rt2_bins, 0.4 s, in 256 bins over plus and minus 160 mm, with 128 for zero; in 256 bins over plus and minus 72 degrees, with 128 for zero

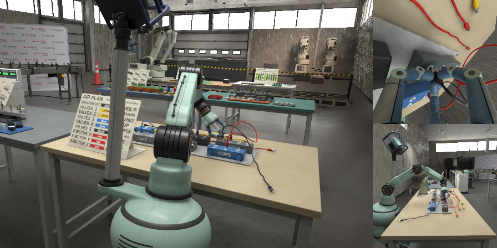R 572 8 73, 2 -66 -75, -4 -75 66, 10, tips 0 -11 131, 12 7 132, -13 7 132. Base. Camera -805 -393 510, 88 40 -25, 42 -91 3

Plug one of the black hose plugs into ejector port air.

0 128 128 125 128 128 128 255 128 128 128 128 128 128 128 128 128 128 128 128
